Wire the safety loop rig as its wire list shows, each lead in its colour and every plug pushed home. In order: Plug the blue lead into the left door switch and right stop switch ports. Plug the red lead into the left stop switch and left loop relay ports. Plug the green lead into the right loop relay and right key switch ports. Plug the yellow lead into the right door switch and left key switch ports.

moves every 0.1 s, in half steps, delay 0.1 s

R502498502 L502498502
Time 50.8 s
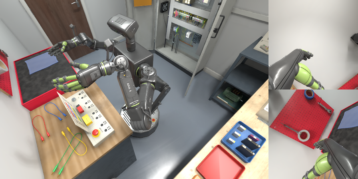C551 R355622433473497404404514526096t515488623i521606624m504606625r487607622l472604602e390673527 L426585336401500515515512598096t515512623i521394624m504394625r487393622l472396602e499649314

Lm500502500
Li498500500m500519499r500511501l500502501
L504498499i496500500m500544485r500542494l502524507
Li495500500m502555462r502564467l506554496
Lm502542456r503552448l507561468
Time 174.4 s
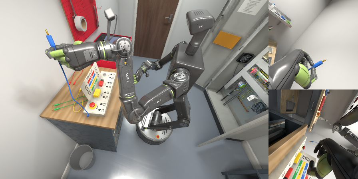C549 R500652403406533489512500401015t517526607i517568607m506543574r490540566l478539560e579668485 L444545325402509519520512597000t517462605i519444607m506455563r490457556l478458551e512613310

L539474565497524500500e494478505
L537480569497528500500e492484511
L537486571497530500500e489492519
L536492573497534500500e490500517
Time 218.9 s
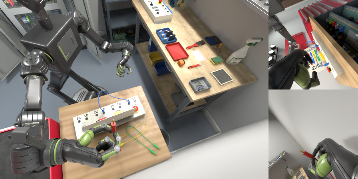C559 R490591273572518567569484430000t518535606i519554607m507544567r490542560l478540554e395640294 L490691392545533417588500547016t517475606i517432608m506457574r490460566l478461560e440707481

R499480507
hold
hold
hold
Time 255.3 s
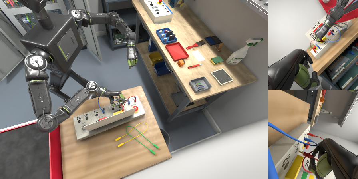C559 R486697335551541424584496554000t517534607i519553608m506543567r490541559l478540554e393670300 L496692414504593462491538592015t518475606i517432608m506457574r490460566l478460559e460665519

hold
R499498498 L497498499
L498498496
hold
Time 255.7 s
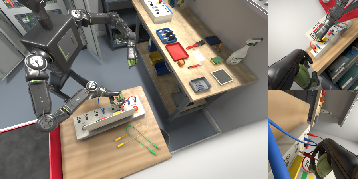C559 R486697335551541424584496554000t517534607i519553608m506543567r490541559l478540554e393670300 L496692414504593462491538592015t518475606i517432608m506457574r490460566l478460559e459665519

hold
R497496499
hold
R496500502
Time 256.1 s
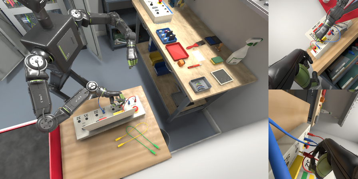C559 R486697334551541424584496554000t517534607i519553608m506543567r490541559l478540554e393670299 L496692413504593462491538592015t518475606i517432608m506457574r490460566l478460559e460665519

R496504505
R496506505
R496504502
R498506501
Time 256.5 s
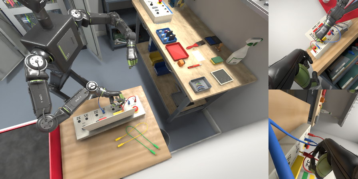C559 R485698335551541424584496554000t517534607i519553608m506543567r490541559l478540554e393671300 L496692413504592462491538592015t518475606i517432608m506457574r490460566l478460559e460665519

R498506501
R495504503
R490500507
R488500511
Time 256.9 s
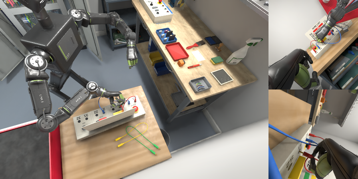C559 R485700335551541424584496554000t517534607i519553608m506543567r490541559l478540554e393672300 L496692413504593462491538592015t518475606i517432608m506457574r490460566l478460559e460665519

R487500514
R490502512
R494506506
R496508502t501504498m500500501
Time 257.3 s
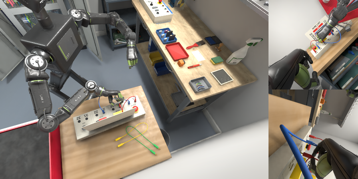C559 R483700337551541424584495554000t517534607i519553608m506543567r490541559l478540554e393673300 L496692413504592462491538592015t518475606i517432608m506457574r490460566l478460559e460665519

Ri501496498
Rt501505498m500501499
Rt501505498i501495498m500501498r499501498l500501499
Rt501506497i501494497m500501497l501501498
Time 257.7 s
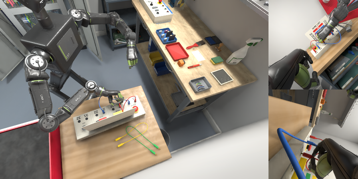C559 R483701338551541424584495554000t517535606i519553608m506544567r490541559l478540554e393673301 L496692413504593462491538592015t518475606i517432608m506457574r490460566l478460559e460665519

Rt501509495i501491495
R497504499t502514492i503487491
R498510501t502515492i503487491r500501499l500501499
R498516501m500500499
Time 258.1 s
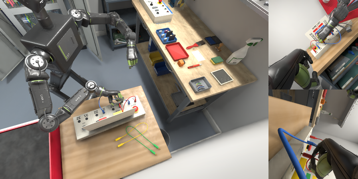C559 R483701338551540424584495554000t517536606i519553608m506545564r490542558l479541552e393673301 L496692413504592462491538592015t518475606i517432608m506457574r490460566l478460559e460665519

R496520502r500501499
R496526502i503486491r500500499 L498500501
R496526502
R495536503
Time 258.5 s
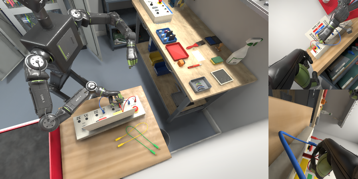C559 R483703338551539424584495554000t517536606i519553608m506545563r490543557l478542551e393675301 L496692413504592462491538592015t518475606i517432608m506457574r490460566l478460559e460665519

R495542503
R495546503
R495548503
hold
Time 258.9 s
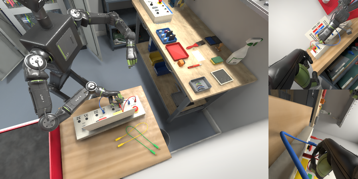C559 R483703338552538424584493554000t516536606i519553608m506545563r490543556l478542551e393675302 L496692414504592462491538592015t518475606i517432608m506457574r490460566l478460559e460665518

R495542503
R504502498500500500500
hold
hold
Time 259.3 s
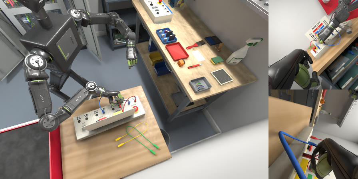C559 R483703338552539424584493554000t517536606i519553608m506544563r490543556l478542551e393675302 L496693413504592462491538592015t518475606i517432608m506457574r490460566l478460559e460665518

hold
hold
R500502500
R499500498
R499498498
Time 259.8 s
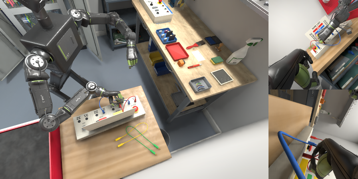C559 R483703338552538424584493554000t517535606i519552608m506544563r490543556l478542551e393675302 L496692413504592462491538592015t518475606i517432608m506457574r490460566l478460559e460665519

R497496499
R497500499499500503500
R496504500501500506500t502513493i502488492m500501499l500500499
R496506500501500506500t502512494i502489493
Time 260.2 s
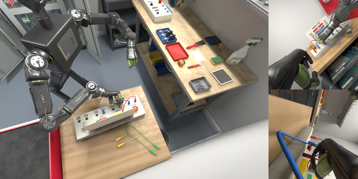C559 R483703338552539424584494554000t517536606i519553608m506544563r490543556l478542551e392675301 L496693413504592462491538592015t518475606i517432608m506457574r490460566l478460559e460665519

Rt502514493i502487492
Rt502515492i502486491
Rt502515491
Ri502486490
R497502499t502512493i502490492m500499502r500500501l500499501
R497496499t501503498i500501497m500498506r500498504l501497503
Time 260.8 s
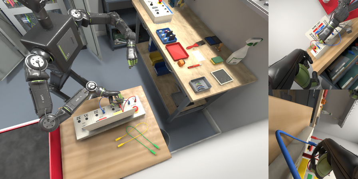C559 R483703338551540424584495554000t517536607i519553608m506545562r490543556l478542550e393675301 L496693414504592462491538592015t518475606i517432608m506457574r490460566l478460559e460665519

R497492499t500493501i498512499m500500508r500498508l501498507
Rt500491500i498515500m500499505r500499505l501499507
R496492505t500489500i498515501m500500502r500500503
R490494512t500494499i499511500m500500502r500500502
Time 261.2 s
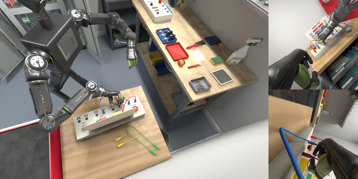C559 R483702338551541424584496554007t517531607i518562607m506544570r490541563l478539557e393674301 L496693413504593462491538592015t518475606i517432608m506457574r490460566l478460559e460665519

R484492522t500498500m500500505l500500502
R478486532i500502500r500500502
R476478536i500497500
R475472534i500496500r500499501
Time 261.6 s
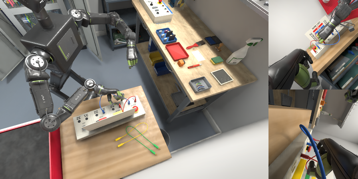C559 R480700342551540424584496554018t517526606i517573607m506544574r490541565l478539560e394676302 L496693413504593462491538592015t518475606i517432608m506457574r490460566l478460559e460665519

R481476524r500499501
hold
hold
hold
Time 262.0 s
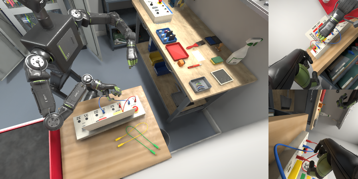C559 R477696347551540424584496554016t517526606i517569607m506544575r490540566l478539560e396677304 L496693414504592462491538592015t518475606i517432608m506457574r490460566l478460559e460665519

R498498501
hold
hold
R496488505 L490496494500502496500
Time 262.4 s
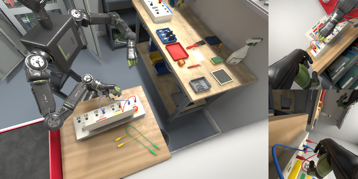C559 R477696347551540424584496554016t517526606i517569607m506544575r490540566l478539560e396677304 L496693413504593462491538592015t518475606i517432608m506457574r490460566l478460559e460665519

R494474506 L479492486497504490500
R494454506502502499500e518484500 L463488477496508484500
R494438501504508495500e525480500 L448484466497512477500
R498424488510516493500 L432478453496518466500
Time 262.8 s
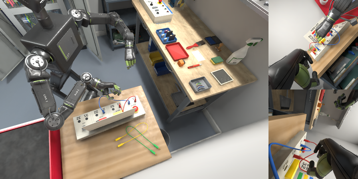C559 R476691348550541424584495553016t517526606i517569607m506544575r490540566l478539560e398676304 L492691411509591461497540592015t518475606i517432608m506457574r490460566l478460559e459665519

R504414469515524490500 L419472441493522461500
R515412447520534482500 L409470435491524457500
R523416429524542478500 L406470434492524455500
R528420417528546476500 L404472435492524455500
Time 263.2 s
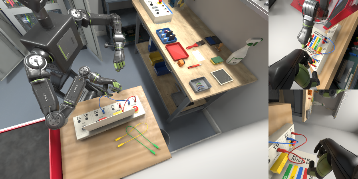C559 R477674341540545420591483536016t517526606i517569607m506544575r490540566l478539560e404671304 L477686398527585454522541588015t518475606i517432608m506457574r490460566l478460559e462667514

R529426410530548475500e521474500 L406474434492524455500
R531436404530550475500 L406474434492524455500
R533448401530550475500 L407472436492524455500
R534466398530548475500 L407472436492524455500
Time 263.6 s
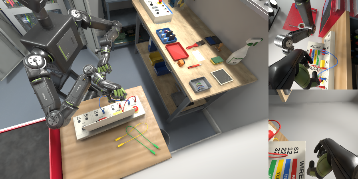C559 R483659322520558421592462496016t517526606i517569607m506544575r490540566l478539560e408666304 L458680383544569443551533579015t518475606i517432608m506457574r490460566l478460559e466674499

R534480394528548476500 L410472437492524455500
R536488393528548476500 L411474439492524455500
R533492396528546476500e527486513 L415476443491522457500
R529496410523540479500 L429478452493518465500
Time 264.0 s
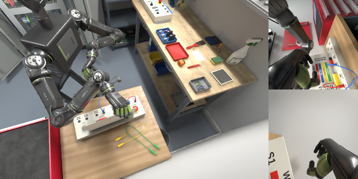C559 R490655299504573431575453455016t517526606i517569607m506544575r490540566l478539560e412665307 L439674369553549430573516566015t518475606i517432608m506457574r490460566l478460559e468677477

R523496429517532484500 L444482464495516473500
R516496453511522487500 L461488478497512481500
R510496472507514492500 L476492488498506488500
R503496489 L486496496499502494500
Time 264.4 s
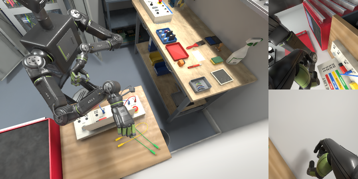C559 R495655282498582443555453431016t517526606i517569607m506544575r490540566l478539560e417662309 L427670359553534422582502557015t518475606i517432608m506457574r490460566l478460559e468675462

hold
hold
hold
hold
hold
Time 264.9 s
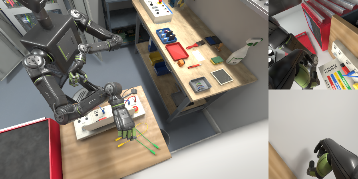C559 R496655281498583444552453429016t517526606i517569607m506544575r490540566l478539560e418662310 L425670358553533422583500556015t518475606i517432608m506457574r490460566l478460559e468674460

L500498504
hold
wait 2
B501501499
B505506497
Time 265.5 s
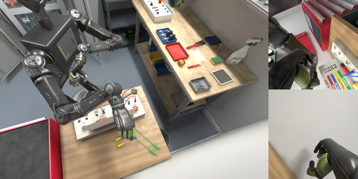C559 R496655281498583444552453429016t517526606i517569607m506544575r490540566l478539560e418662310 L426670359553533422583500556015t518475606i517432608m506457574r490460566l478460559e468674461

B510512493
B516519489
B521525486
B526531484
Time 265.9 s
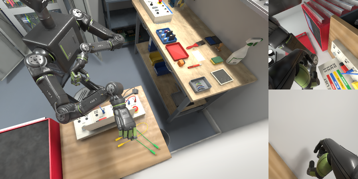C559 R497655281497583444551453428016t517526606i517569607m506544575r490540566l478539560e421662313 L429670361552533421584500555015t518475606i517432608m506457574r490460566l478460559e474674463

B531535481
B535540478
R498498501 B538544475
B541547474
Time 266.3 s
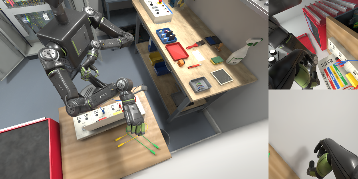C559 R506655286494583444547453425016t517526606i517569607m506544575r490540566l478539560e431662321 L442669369547533418587500550015t518475606i517432608m506457574r490460566l478460559e492674468

B544549473
B545551472
B546552470
B547553470
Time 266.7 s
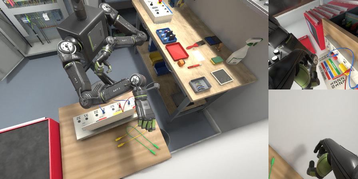C559 R518655292489583445541453422016t517526606i517569607m506544575r490540566l478539560e446662332 L461669379540533414591500542015t518475606i517432608m506457574r490460566l478460559e519674473

B547553471
B545552471
B543549472
B541546474
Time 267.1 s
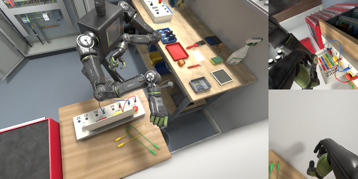C559 R531655296484583446533453418016t517526606i517569607m506544575r490540566l478539560e463662343 L482670388532533411594500534015t518475606i517432608m506457574r490460566l478460559e549674477

B538543476
B534540478
B530535480
B526530483
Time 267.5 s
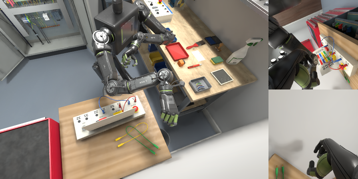C559 R542655298480583447527453416016t517526606i517569607m506544575r490540566l478539560e477662350 L501670394525533409596500527015t518475606i517432608m506457574r490460566l478460559e573674477

B521525487
L496498500 B516519490
B510512493
B505505497
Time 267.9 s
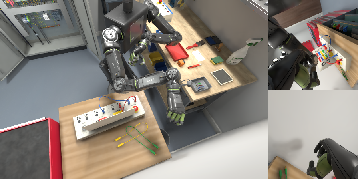C559 R549655300478583448524453415016t517526606i517569607m506544575r490540566l478539560e486662354 L512669397521533408597500523015t518475606i517432608m506457574r490460566l478460559e587674477

hold
hold
hold
hold
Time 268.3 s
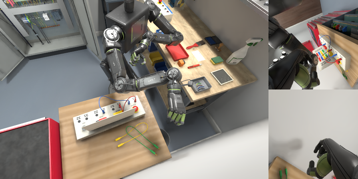C559 R549655299478583448523453415016t517526606i517569607m506544575r490540566l478539560e487662354 L512669397521533408598500522015t518475606i517432608m506457574r490460566l478460559e589674477

hold
hold
hold
hold
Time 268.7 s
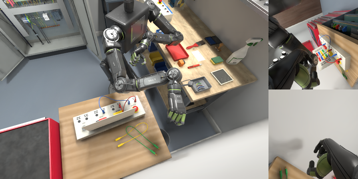C559 R550655300478583448523453415016t517526606i517569607m506544575r490540566l478539560e488662355 L513669397521533408597500522015t518475606i517432608m506457574r490460566l478460559e589674477

hold
R496506500501504497500
R494516497503510494500
R490534490507518487500
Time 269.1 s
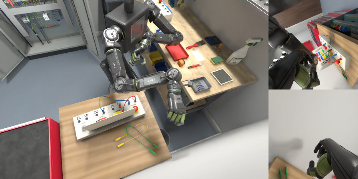C559 R549655299478583449522453414016t517526606i517569607m506544575r490540566l478539560e488662355 L512669397521533408597500522015t518475606i517432608m506457574r490460566l478460559e589674477

R482550483511524483500
R474568473515534476500
R469580467516540471500
R466590466518544470500
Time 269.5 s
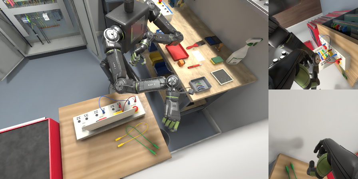C559 R546667295481589460500459409016t517526606i517569607m506544575r490540566l478539560e488666356 L513669397521533408597500522015t518475606i517432608m506457574r490460566l478460559e589674477

R466592466518546470500
R468594470517546468500e510516510
R470596473517544468500
R477594478516540471500
